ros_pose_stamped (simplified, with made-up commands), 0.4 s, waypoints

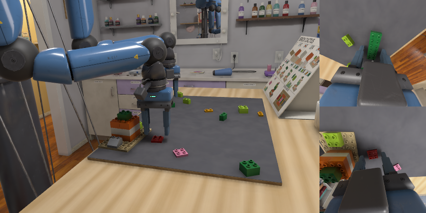R 357 -14 44, 0 0 -100, 100 -3 0, 49. L 339 355 53, 0 0 -100, -94 -35 0, 49. Base. Camera 497 -671 321, -18 94 -29, 98 18 -5
right_pose: {position: {x: 0.3569, y: -0.0144, z: 0.0436}, orientation: {x: -0.716, y: -0.698, z: 0.000, w: 0.001}}
right_gripper: {position: 0.0494}
left_pose: {position: {x: 0.3389, y: 0.3550, z: 0.0535}, orientation: {x: 0.822, y: -0.570, z: -0.001, w: 0.000}}
left_gripper: {position: 0.0494}
base: {forward: 0.0000, left: 0.0000, turn_left: 0.000}

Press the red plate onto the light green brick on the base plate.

right_pose: {position: {x: 0.3564, y: -0.0141, z: 0.0233}, orientation: {x: -0.716, y: -0.698, z: 0.000, w: 0.001}}
left_pose: {position: {x: 0.3390, y: 0.3550, z: 0.0535}, orientation: {x: 0.822, y: -0.570, z: -0.001, w: 0.000}}
base: {forward: 0.0000, left: 0.0001, turn_left: 0.000}
